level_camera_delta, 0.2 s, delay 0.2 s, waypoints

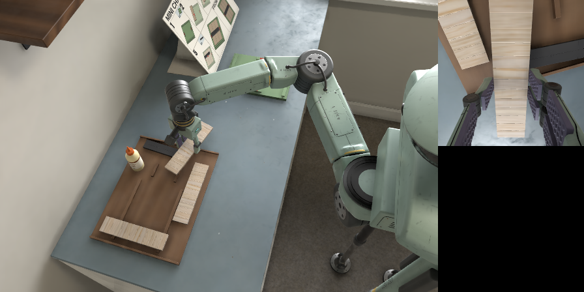R -179 965 622, -6 100 4, -83 -7 55, 47. Base. Camera 1031, -7 84 53, 100 8 0

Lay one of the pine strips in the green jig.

R564500581498542499496 B500500500
